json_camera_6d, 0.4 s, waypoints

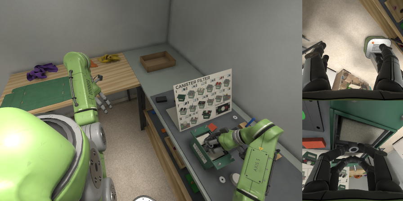R 289 211 662, -39 40 83, -72 42 -55, 17, tips 18 -14 146, 18 18 147, -18 5 146, -18 -5 146. L -289 20 711, 0 67 74, 89 34 -31, 126, tips 18 74 147, 18 -74 147, -18 -74 147, -18 74 147. Base. Camera 1559, 0 -67 -74
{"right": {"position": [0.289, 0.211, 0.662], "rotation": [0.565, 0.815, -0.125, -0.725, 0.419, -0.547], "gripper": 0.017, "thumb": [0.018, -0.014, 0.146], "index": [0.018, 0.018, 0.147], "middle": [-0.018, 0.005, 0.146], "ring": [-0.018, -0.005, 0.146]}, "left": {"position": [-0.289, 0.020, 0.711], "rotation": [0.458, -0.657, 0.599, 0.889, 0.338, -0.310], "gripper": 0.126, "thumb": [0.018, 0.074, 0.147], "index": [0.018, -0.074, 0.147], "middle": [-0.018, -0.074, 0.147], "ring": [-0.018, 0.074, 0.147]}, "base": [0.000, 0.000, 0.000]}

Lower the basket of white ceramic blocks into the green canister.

{"right": {"position": [0.289, 0.210, 0.661], "rotation": [0.565, 0.815, -0.126, -0.725, 0.419, -0.547], "gripper": 0.004, "thumb": [0.018, -0.015, 0.146], "index": [0.018, 0.019, 0.147], "middle": [-0.018, 0.006, 0.146], "ring": [-0.018, -0.006, 0.146]}, "left": {"position": [-0.289, 0.020, 0.711], "rotation": [0.458, -0.657, 0.598, 0.889, 0.338, -0.309], "gripper": 0.126, "thumb": [0.018, 0.074, 0.147], "index": [0.018, -0.074, 0.147], "middle": [-0.018, -0.074, 0.147], "ring": [-0.018, 0.074, 0.147]}, "base": [0.000, 0.000, 0.000]}
